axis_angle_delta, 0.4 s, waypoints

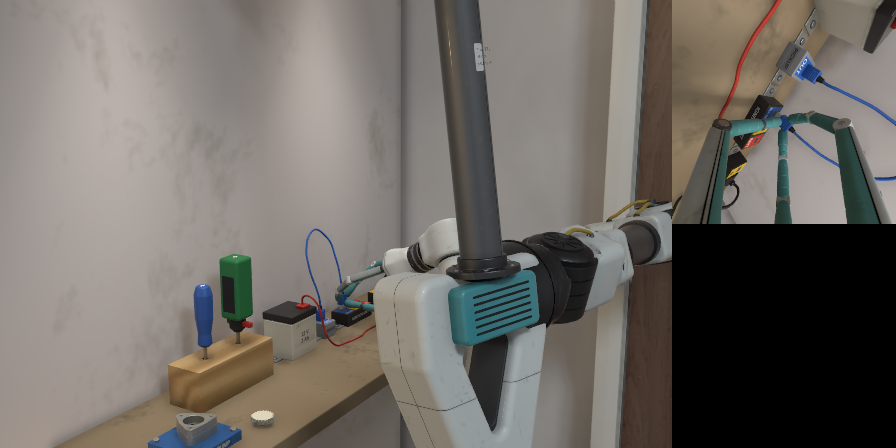R 668 -329 57, 83 20 -53, 49 21 85, 13, tips 0 -11 197, 14 5 198, -12 5 197. Base. Camera -611 755 590, 75 -62 -22, -64 -77 -2

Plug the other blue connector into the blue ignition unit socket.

position: 0.1 -0.1 -0.7; rotation: -0.54 -0.77 -0.34 0.6; gripper: 0.0; thumb: 0.0 0.8 -0.2; index: -1.8 -0.5 -0.6; middle: 1.6 -0.7 -0.6
base: 0.0 0.0 0.0
